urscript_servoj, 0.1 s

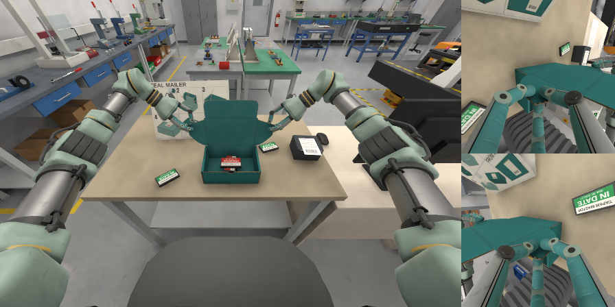R joints 80 30 -61 51 -107 105 -71, 653 -169 191, 3 66 -75, -52 -63 -57, 8, tips 0 -9 147, 11 6 147, -12 7 147. L joints 78 28 -52 51 -117 111 -73, 653 166 194, 3 -65 -76, 52 -64 57, 11, tips 0 11 147, 12 -7 147, -13 -8 146. Torso joints 392. Base. Head 0 45. Camera 110 0 579, 70 0 -71, 0 -100 0
servoj([1.3981, 0.5183, -1.0650, 0.8858, -1.8697, 1.8407, -1.2452]) # right
rq_move(241) # right
set_thumb([0.000, -0.009, 0.147]) # right
set_index([0.011, 0.006, 0.147]) # right
set_middle([-0.012, 0.007, 0.147]) # right
servoj([1.3529, 0.4867, -0.9124, 0.8955, -2.0445, 1.9331, -1.2667]) # left
rq_move(235) # left
set_thumb([0.000, 0.011, 0.147]) # left
set_index([0.012, -0.007, 0.147]) # left
set_middle([-0.013, -0.008, 0.146]) # left
set_torso([0.392])
set_base([0.000, 0.000, 0.0000])
set_head([-0.0011, 0.7853])

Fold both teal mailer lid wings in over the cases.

rq_move(254) # right
set_thumb([0.000, -0.005, 0.147]) # right
set_index([0.006, 0.003, 0.147]) # right
set_middle([-0.008, 0.005, 0.147]) # right
servoj([1.3524, 0.4860, -0.9126, 0.8931, -2.0444, 1.9319, -1.2680]) # left
rq_move(250) # left
set_thumb([0.000, 0.006, 0.147]) # left
set_index([0.008, -0.004, 0.147]) # left
set_middle([-0.009, -0.006, 0.146]) # left
set_head([0.0000, 0.7851])
